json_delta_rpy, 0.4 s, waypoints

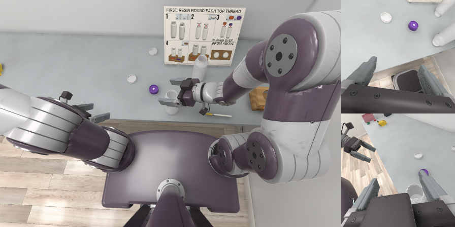R 300 25 257, 29 83 -48, 92 -37 -10, 94. L 245 334 155, 54 -41 -73, -47 -87 14, 94. Base. Head 2 68. Camera -3 4 773, 38 1 -93, 4 -100 0

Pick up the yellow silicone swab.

{"right": {"position": {"x": 9.9, "y": -8.3, "z": 1.1}, "rotation": {"roll": -1.1, "pitch": -0.1, "yaw": -5.0}, "grip": 0.91}, "left": {"position": {"x": 1.0, "y": -2.7, "z": -0.1}, "rotation": {"roll": 2.9, "pitch": 0.3, "yaw": -5.7}}, "base": {"forward": 0.1, "left": -0.2, "turn_left": 0.0}, "head": {"pan": -0.2, "tilt": 0.0}}
